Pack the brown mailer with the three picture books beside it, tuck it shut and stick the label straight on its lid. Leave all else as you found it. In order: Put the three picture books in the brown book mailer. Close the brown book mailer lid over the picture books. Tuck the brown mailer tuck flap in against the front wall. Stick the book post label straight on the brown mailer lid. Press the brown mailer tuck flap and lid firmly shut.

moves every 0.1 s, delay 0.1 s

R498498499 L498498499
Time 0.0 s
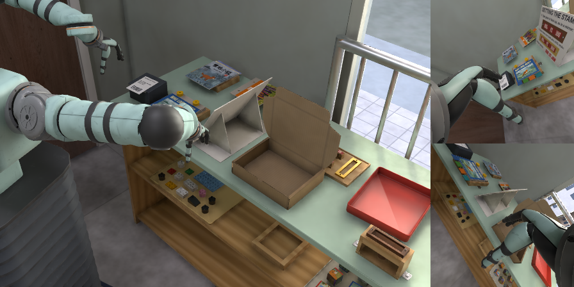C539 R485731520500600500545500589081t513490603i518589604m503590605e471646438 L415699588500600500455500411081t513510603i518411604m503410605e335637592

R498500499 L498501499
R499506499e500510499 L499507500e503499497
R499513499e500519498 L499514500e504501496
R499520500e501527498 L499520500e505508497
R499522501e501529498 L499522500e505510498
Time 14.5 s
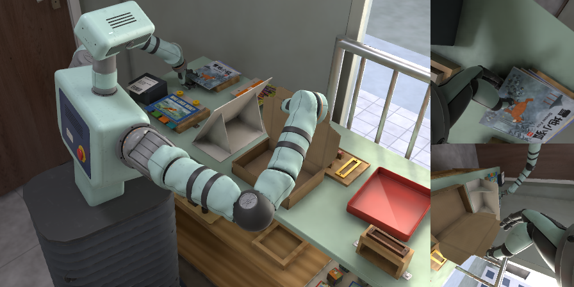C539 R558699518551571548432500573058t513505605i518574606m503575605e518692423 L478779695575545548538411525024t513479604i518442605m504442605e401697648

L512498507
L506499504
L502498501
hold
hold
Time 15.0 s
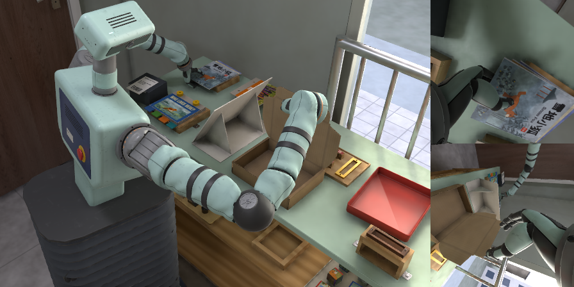C539 R558699518551571548432500573058t513505605i518574606m503575605e518692423 L483778698575545548538411524024t513479604i518442605m504442605e406700648

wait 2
Lt500494500i500505500m500505500
L500499500
L500499500501500499500i500506500m500505500
Lt500496500i500506500m500505500
L499498500501500499500t500496500i500506500m500505500
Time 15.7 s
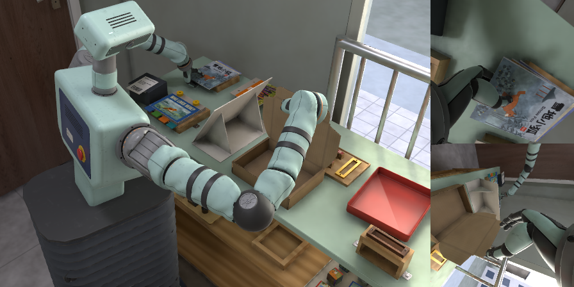C539 R558699518551571548432500573058t513505605i518574606m503575605e518692423 L483779698575544548537410524014t513474604i518448606m504447605e407701648

L499498500501500498500t500496500i500501500m500505500
Lt500501500m500505500
L500498499501500499500t501492498i500508498m500502499
L500498499501500499500t503476490i499518493m500508496
Lt505464479i498527486m501512492
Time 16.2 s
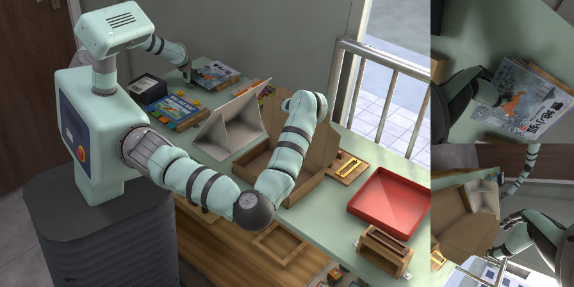C539 R558699518551571548432500573058t513505605i518574606m503575605e518692423 L483779698576542549535409522007t513471604i518451606m503451606e406701648

L499498499500500499500t506462476i498527484m501514492
L499498500501500498500i497528484m501515492
hold
L499499499
L499499499501500499500
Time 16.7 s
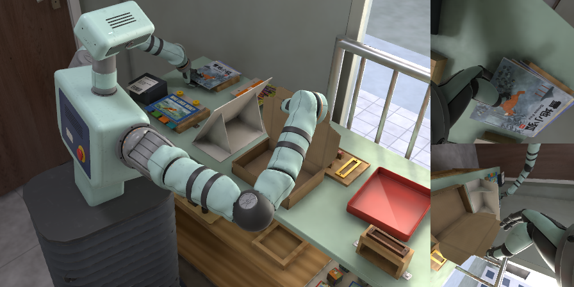C539 R558699518551571548432500573058t513505605i518574606m503575605e518692423 L483778698577539550533408521003t512468604i518452605m500452605e405701648

hold
L500497499500500499500
L500494499501500498500
L499488499502500497500t506464477i498528483m504515491
L498482498503500495500
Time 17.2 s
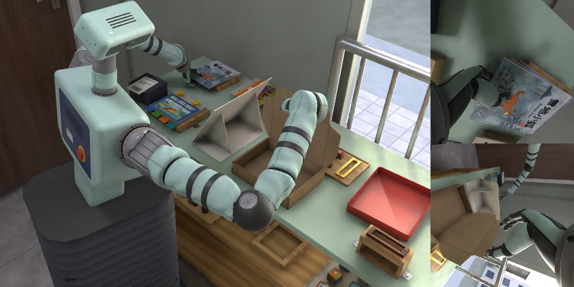C539 R558699518551571548432500573058t513505605i518574606m503575605e518692423 L483777698578536551530407519003t512468603i518453605m500452605e404700648

L496474496503500494500
L494466494503500493500
L491457491504500492500i498527484m500513493
L490450488504500492500t505462476i498525485m500512494
L491449483504499492500
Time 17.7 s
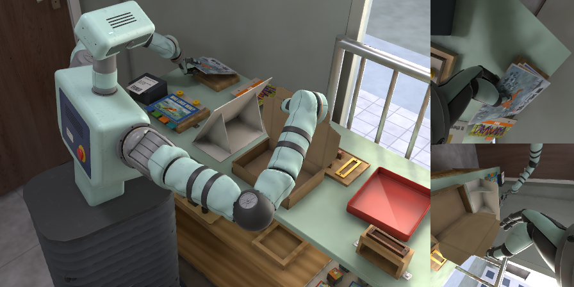C539 R558699518551571548432500573058t513505605i518574606m503575605e518692423 L480759695582523553518403514003t513470604i518455604m503455603e394691648

L493452477503497492500
L497459469503495494500t505461475i498523487m497511495
L502467462502492495500
L508475454501489497500
L511480447500487498500t510461475m497513493e517498503
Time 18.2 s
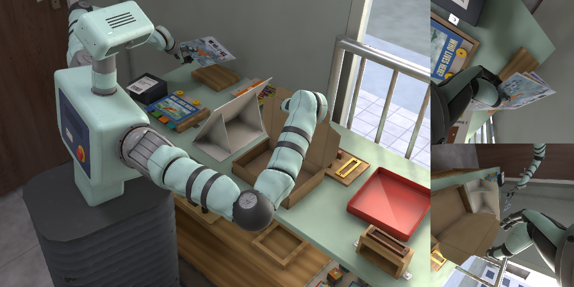C539 R558699518551571548432500573058t513505605i518574606m503575605e519692423 L478738679577512562507401510002t509470604i518457604m508453604e381682645

L513484444500486499500e529502506
L514485442500485500500t515462476i498519489m496516491e542504507
L514487442500484500500t517464476m496518490e553503505
L515486442500484500500t520465477i499517490m497520489
L515486441500485500500t521464476m501519489
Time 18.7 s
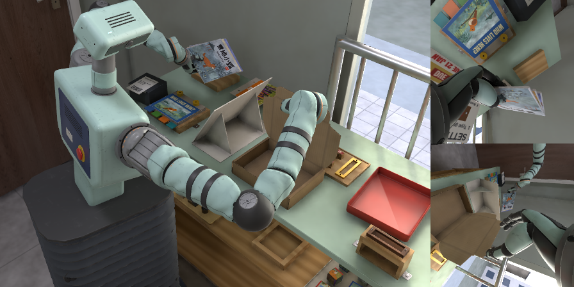C539 R558699518551571548432500573058t513505605i518574606m503575605e518692423 L484730649557512581503401512000t501467602i518459603m503450605e398682648

L514486441500485500500t522464476
L514486441500484500500i499518489e574477473
L514486441500484500500
L514485441500485500500t522463474m502518490
L514486442500485500500
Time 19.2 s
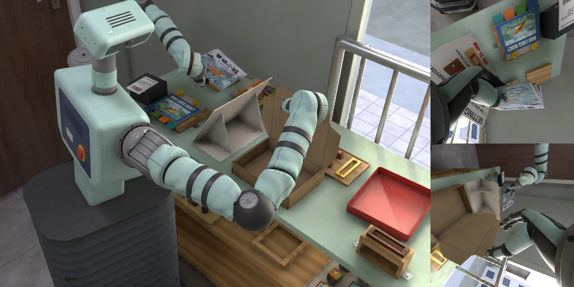C539 R558699518551571548432500573058t513505605i518574606m503575605e518691423 L491723617532513594499401513001t504468603i517458604m503450605e436673636

L513486443500484500500
L513486443500484500500t520461473i499521487m502516492
L513486443499485500500m503514493
L512487445499486500500t513461473i498525485e524490441
L509489455500488500500t508462474m499513492
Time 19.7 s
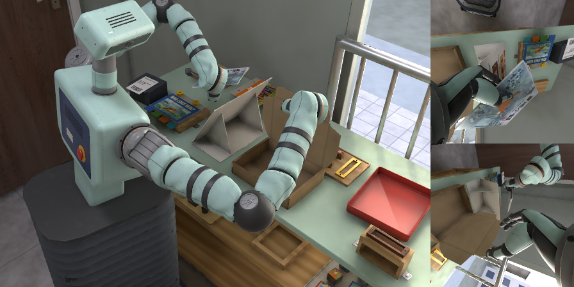C539 R558699518551571548432500573058t513505605i518574606m503575605e518691423 L498716586503513599496401513002t519468604i517453605m505455603e459656602

L507491467500491500500t501465477i499528484m500509495
L503494482500495500500t492475485i499529483m500501500
L500497494t486481488i499525485m500500502
L499498500500500500500t485483491i499523487m500499502
Lt484486493i500520489m500499501
